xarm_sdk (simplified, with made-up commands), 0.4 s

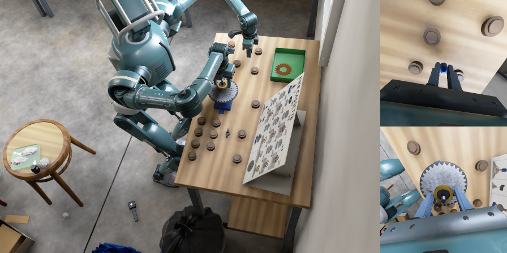R 377 1 138, 0 0 -100, 100 -9 0, 52. L 443 279 50, 1 -1 -100, -3 100 -1, 18. Base. Camera 691 -1012 1462, -25 48 -84, 95 27 -13
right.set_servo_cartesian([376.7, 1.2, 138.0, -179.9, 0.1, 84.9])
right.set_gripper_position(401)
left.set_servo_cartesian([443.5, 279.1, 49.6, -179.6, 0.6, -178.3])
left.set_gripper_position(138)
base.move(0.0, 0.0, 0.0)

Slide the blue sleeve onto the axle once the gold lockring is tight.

right.set_servo_cartesian([376.8, 1.2, 137.9, -179.7, -0.3, 138.8])
left.set_servo_cartesian([443.5, 279.1, 49.8, -179.6, 0.5, -178.3])
left.set_gripper_position(62)
